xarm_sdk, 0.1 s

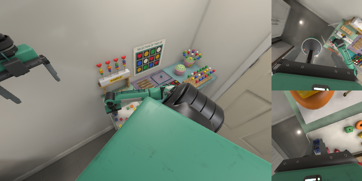R 471 -289 32, 0 0 -100, -53 -85 0, 20. L 498 -58 526, 0 0 -100, 0 -100 0, 110. Camera 102 -65 775, 39 -53 -75, -80 -59 0
right.set_servo_cartesian([470.8, -289.1, 32.0, 179.8, -0.1, -32.0])
right.set_gripper_position(153)
left.set_servo_cartesian([498.2, -57.9, 526.3, -179.9, 0.2, 0.0])
left.set_gripper_position(850)

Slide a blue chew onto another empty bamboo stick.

right.set_servo_cartesian([472.9, -294.3, 67.7, 179.9, -0.1, -31.5])
right.set_gripper_position(137)
left.set_servo_cartesian([497.9, -58.0, 526.4, -179.9, 0.1, 0.0])
